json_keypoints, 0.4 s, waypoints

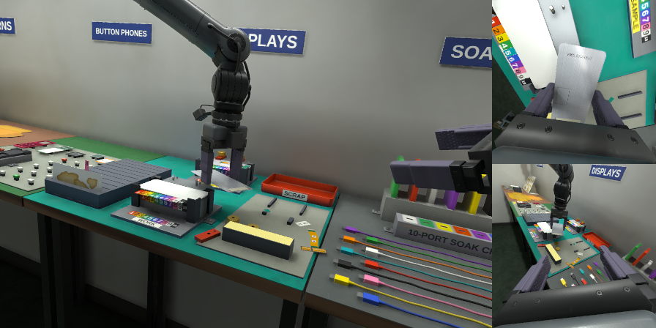R 173 -89 250, 68 68 -26, 72 -58 38, 94. L 389 267 97, 0 2 -100, 84 -54 -1, 71. Base. Camera -270 28 316, 93 26 -25, 29 -95 10
{"right": {"points": [90.9, -170.3, 281.7, 132.0, -55.7, 228.5, 214.2, -121.8, 271.9]}, "left": {"points": [389.2, 265.4, 217.5, 427.7, 242.7, 97.1, 351.0, 292.0, 97.8]}, "base": [0.0, 0.0, 0.000]}

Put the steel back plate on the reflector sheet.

{"right": {"points": [90.8, -170.4, 281.9, 132.0, -55.9, 228.7, 214.1, -122.0, 272.1]}, "left": {"points": [362.5, 330.7, 217.4, 407.3, 319.6, 98.0, 321.5, 342.8, 96.7]}}
